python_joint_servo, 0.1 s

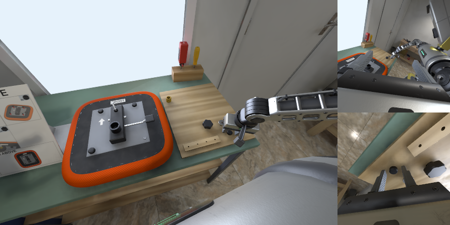R joints 43 89 -84 126 45 -57 89, 297 -390 27, 22 -14 -97, 57 82 1, 42. L joints 1 44 48 122 -41 92 -24, 277 279 416, 21 -98 -7, -96 -22 17, 110. Torso joints 470. Base. Head -21 50. Camera 112 -28 518, 60 -23 -77, -36 -93 0
right.servo_j([0.758, 1.550, -1.470, 2.204, 0.778, -0.996, 1.557])
right.gripper.move(0.042)
left.servo_j([0.023, 0.761, 0.837, 2.127, -0.721, 1.605, -0.416])
left.gripper.move(0.110)
torso.move(0.470)
base.move(0.000, 0.000, 0.000)
head.move(-0.371, 0.873)

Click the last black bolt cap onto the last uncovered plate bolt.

right.gripper.move(0.002)
